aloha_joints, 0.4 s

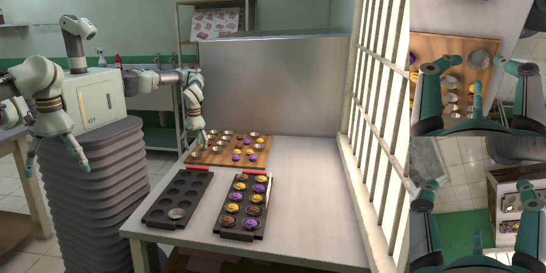R joints 114 69 -87 129 -114 131 127, 331 -321 279, 0 0 -100, 37 93 0, 142, tips 0 -82 147, 71 41 147, -71 41 147. L joints 74 79 -88 139 -133 101 -99, 300 343 73, 0 0 -100, -62 -78 0, 65, tips 0 41 147, 35 -20 147, -35 -20 147. Torso joints 339. Base. Camera 1075 -744 623, -52 78 -35, 84 54 -5
[1.295, 1.378, -1.529, 2.428, -2.327, 1.758, -1.722, 0.46, 0.000, 0.041, 0.147, 0.035, -0.020, 0.147, -0.035, -0.020, 0.147, 1.984, 1.206, -1.512, 2.259, -1.995, 2.283, 2.223, 1.00, 0.000, -0.082, 0.147, 0.071, 0.041, 0.147, -0.071, 0.041, 0.147, 0.339, 0.000, 0.000, 0.000]

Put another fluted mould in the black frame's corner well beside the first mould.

[1.247, 1.369, -1.550, 2.418, -2.363, 1.708, -1.694, 0.46, 0.000, 0.041, 0.147, 0.035, -0.020, 0.147, -0.036, -0.020, 0.147, 1.984, 1.206, -1.513, 2.259, -1.995, 2.283, 2.223, 1.00, 0.000, -0.082, 0.147, 0.071, 0.041, 0.147, -0.071, 0.041, 0.147, 0.339, 0.000, 0.000, 0.000]
